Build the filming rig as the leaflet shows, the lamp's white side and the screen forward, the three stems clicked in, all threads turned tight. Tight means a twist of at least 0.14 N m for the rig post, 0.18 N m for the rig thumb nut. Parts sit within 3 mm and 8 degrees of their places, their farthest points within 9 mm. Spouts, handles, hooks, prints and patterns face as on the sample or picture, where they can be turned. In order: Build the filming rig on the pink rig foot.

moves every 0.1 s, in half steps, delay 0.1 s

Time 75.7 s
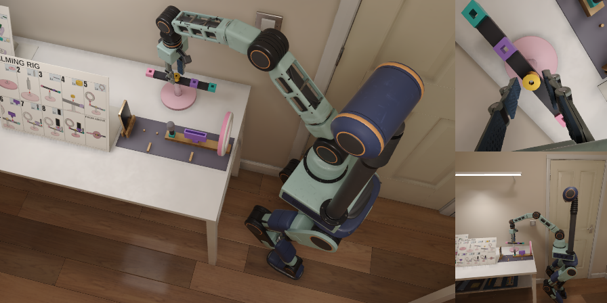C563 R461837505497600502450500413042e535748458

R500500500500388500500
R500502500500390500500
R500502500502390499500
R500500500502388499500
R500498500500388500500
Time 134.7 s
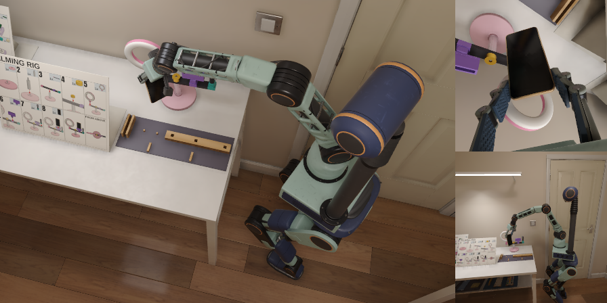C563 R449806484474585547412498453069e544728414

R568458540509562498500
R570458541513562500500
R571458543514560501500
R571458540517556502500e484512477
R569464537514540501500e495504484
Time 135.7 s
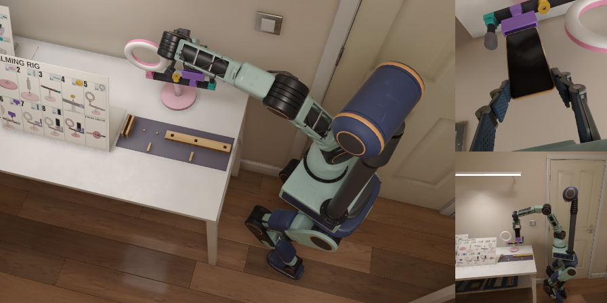C563 R478796500511577563402498519069e542730407

hold
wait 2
R498502501
R498504501
R498506501
R500506500
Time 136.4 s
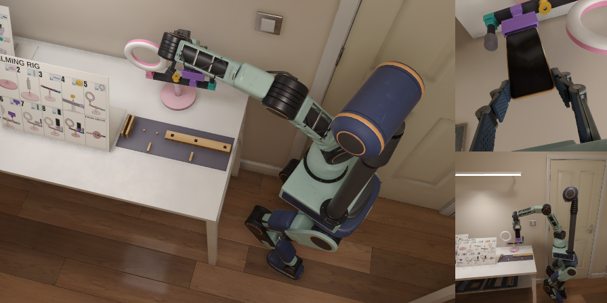C563 R477796500510577563402498519069e541730407

R500508500
R500510500
R500510500
R500510500
R500510500
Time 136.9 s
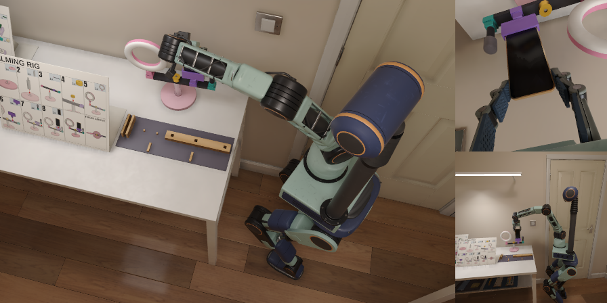C563 R477799501510577563402498519069e541731407

R500512500
R502512499
R500510497
R499510498
R500510500
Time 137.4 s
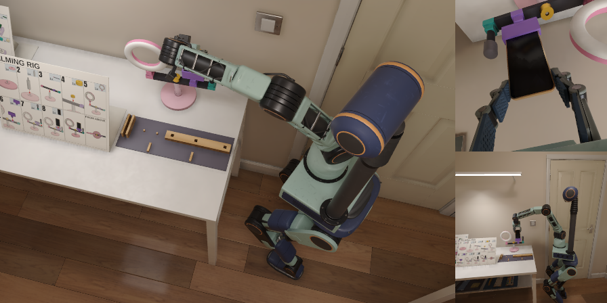C563 R477802500510577563402498519069e540732406

R500510500
R500510500
R500510500
R500508500
R500506500
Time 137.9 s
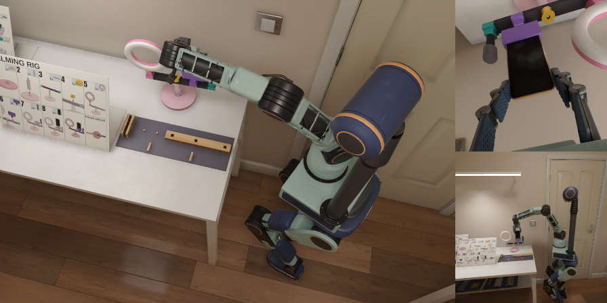C563 R477805500510577563402498519069e539732406

R500504500
hold
hold
R499502498500500500519
hold
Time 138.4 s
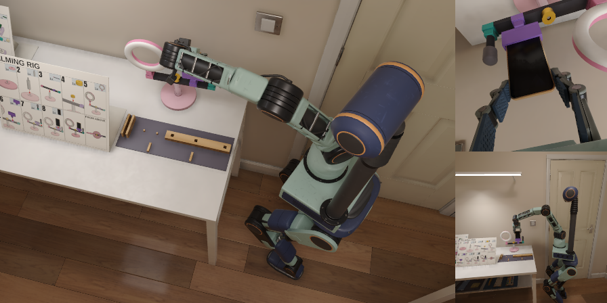C563 R477806500510577563402498519069e539732406

hold
hold
hold
hold
R499494496
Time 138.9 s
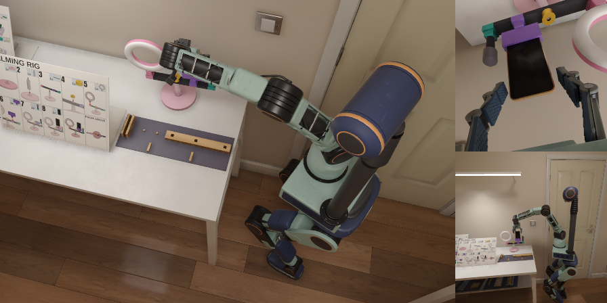C563 R477806500510577563402498519088e539733406

R499482486
R495470475
R495462468
R491452461
R491440454
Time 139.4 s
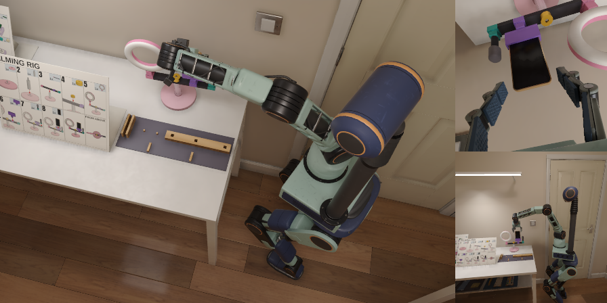C563 R476798493510577563402498518088e542730404

R491438451
R493444454
R493456462
R494468474
R496482485
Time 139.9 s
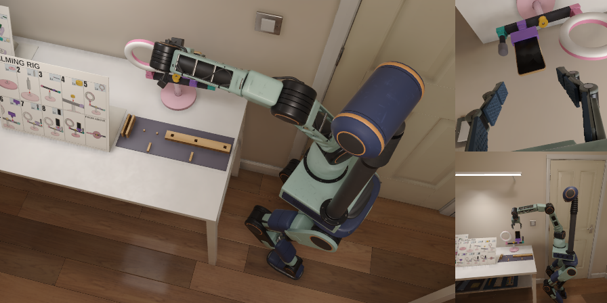C563 R474785483510577563402498518088e546728402

R498492494
hold
hold
hold
hold
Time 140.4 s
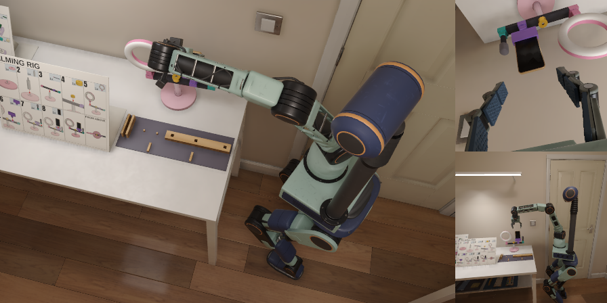C563 R474783482510577563402498519088e546728402

hold
hold
hold
hold
